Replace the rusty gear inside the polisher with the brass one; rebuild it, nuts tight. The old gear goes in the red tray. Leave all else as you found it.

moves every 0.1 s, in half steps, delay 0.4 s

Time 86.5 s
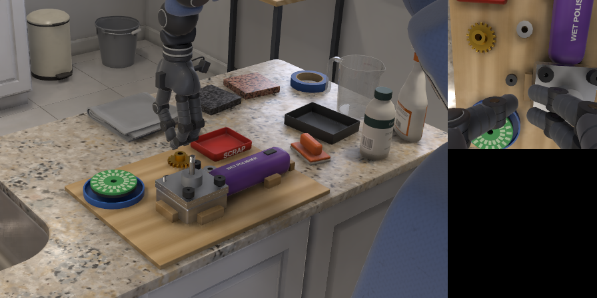C529 R485686603500600500558500418009t500484676i515516677m485516678e591580623

R530488474500586498500t500497501i500502501e519500507
R530492474500584498500e518492500
R530494472498584498500e523478493
R532496472498584500500e524486499
R532496474498584500500e521504511
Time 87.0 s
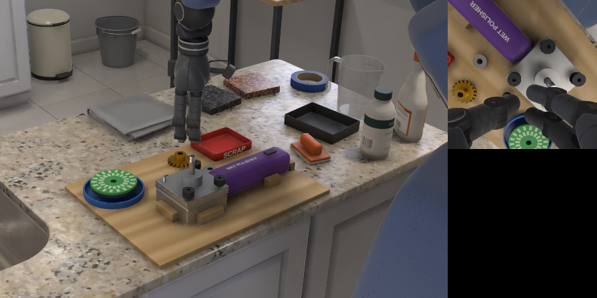C529 R492681597499600500478500402007t500485676i515514677m485514677e597581627

R532500474498584500500e516516516
R530504476498584498500e518494500
R526510475500582498500e516492498
R526514475500582500500e513506508
R521524479500586500500e507528521
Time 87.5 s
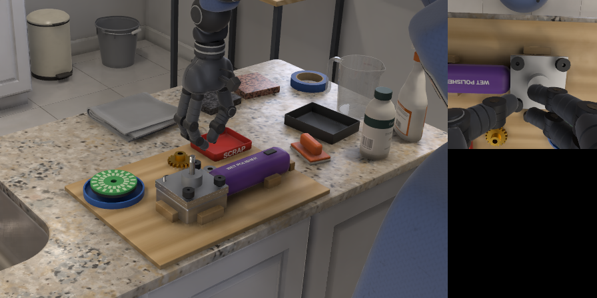C529 R501680591500600500417500444009t500483676i515515678m485516678e603578627

R514534488498592500500e498538526
R507530493498572500500
R503514496500536500500
hold
hold
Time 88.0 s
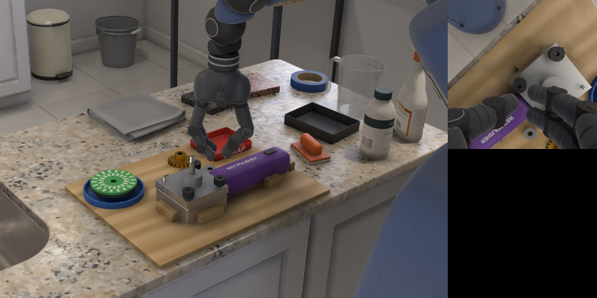C529 R507685586500600501401500517009t500483676i515515678m485516678e606579628

R501500494500500502500
R507516493499512508500e527506512
R513532492500524516500e545520524
R515534494499528520500e546540534
R509530495500524518500e530568546
